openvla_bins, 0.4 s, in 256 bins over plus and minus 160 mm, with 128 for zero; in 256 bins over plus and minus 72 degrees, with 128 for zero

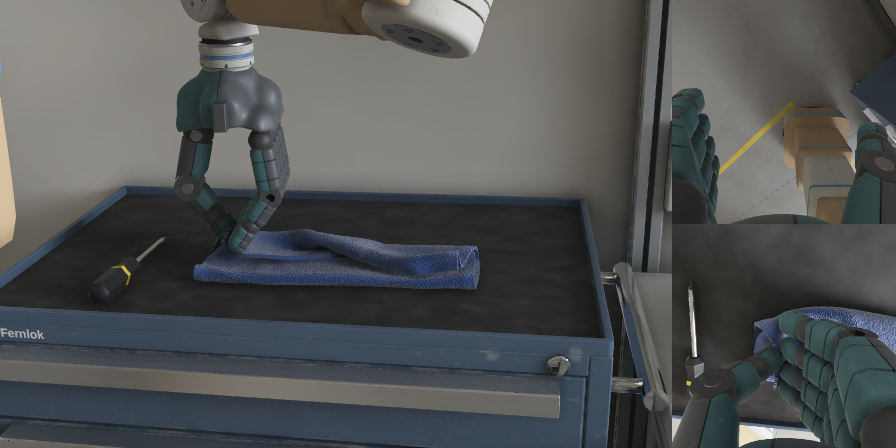R -115 -5 1115, 3 95 32, 100 -2 -5, 0, tips 0 -14 181, 43 6 184, 14 6 184, -14 6 184, -43 6 184. L -923 42 923, 3 95 32, 82 -20 53, 156, tips 0 97 180, 43 -93 183, 14 -93 183, -14 -93 183, -43 -93 183. Camera 407, -3 -95 -32

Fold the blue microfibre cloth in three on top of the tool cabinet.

119 128 129 128 133 130 0 128 128 128 128 128 128 128 128 128 128 128 128 128 128 128 128 128 128 128 128 128 255 128 128 128 128 128 128 128 128 128 128 128 128 128 128 128
